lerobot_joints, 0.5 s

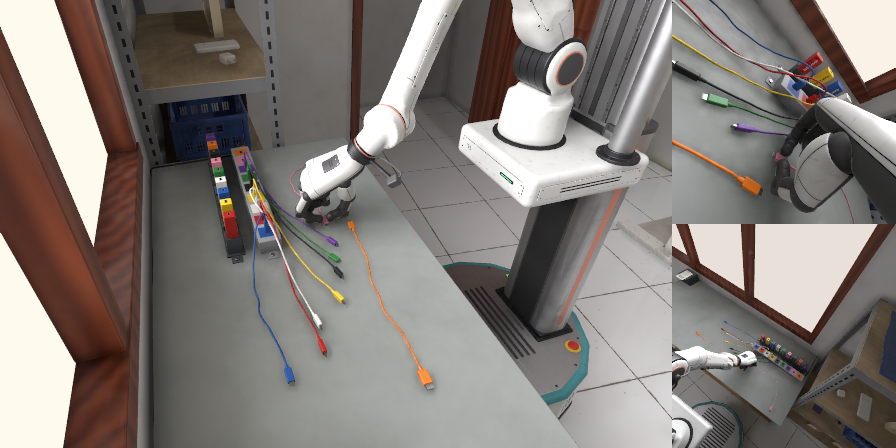R joints -6 29 129 62 -25 -46, 583 -14 3, -3 -24 -97, 99 -11 0, 0, tips 24 51 154, 26 80 157, 9 64 89, -15 61 79, -32 59 72. Torso joints 566. Base. Camera 825 821 651, -25 -76 -61, -95 31 0
{"j1.pos": -5.7, "j2.pos": 28.8, "j3.pos": 128.9, "j4.pos": 61.8, "j5.pos": -25.3, "j6.pos": -45.6, "grip.pos": 0, "thumb_x.pos": 24.1, "thumb_y.pos": 51.2, "thumb_z.pos": 154.4, "index_x.pos": 26.0, "index_y.pos": 80.1, "index_z.pos": 156.5, "middle_x.pos": 9.3, "middle_y.pos": 63.9, "middle_z.pos": 88.8, "ring_x.pos": -14.8, "ring_y.pos": 60.8, "ring_z.pos": 79.2, "little_x.pos": -32.0, "little_y.pos": 59.2, "little_z.pos": 72.1, "t1.pos": 565.7, "forward.pos": 0.0, "left.pos": 0.0, "turn_left.pos": 0.0}

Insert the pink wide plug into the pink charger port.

{"j1.pos": -5.6, "j2.pos": 28.8, "j3.pos": 128.8, "j4.pos": 61.9, "j5.pos": -25.2, "j6.pos": -45.6, "grip.pos": 6, "thumb_x.pos": 24.1, "thumb_y.pos": 45.2, "thumb_z.pos": 154.4, "index_x.pos": 24.9, "index_y.pos": 87.9, "index_z.pos": 156.5, "middle_x.pos": 9.3, "middle_y.pos": 61.7, "middle_z.pos": 98.2, "ring_x.pos": -14.8, "ring_y.pos": 59.7, "ring_z.pos": 84.6, "little_x.pos": -31.2, "little_y.pos": 58.6, "little_z.pos": 76.7, "t1.pos": 565.7, "forward.pos": 0.0, "left.pos": 0.0, "turn_left.pos": 0.0}
